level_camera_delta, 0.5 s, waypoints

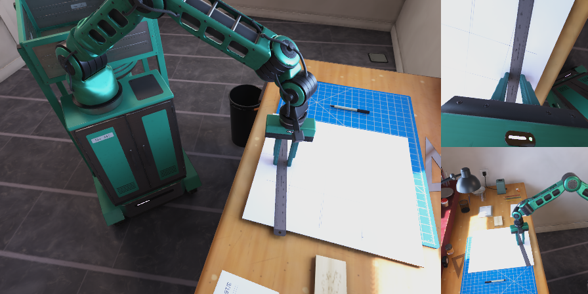R 176 691 560, 0 100 0, -99 0 17, 31. Camera 714, -2 74 67, 100 2 0

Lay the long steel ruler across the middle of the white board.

R502491499500500500497
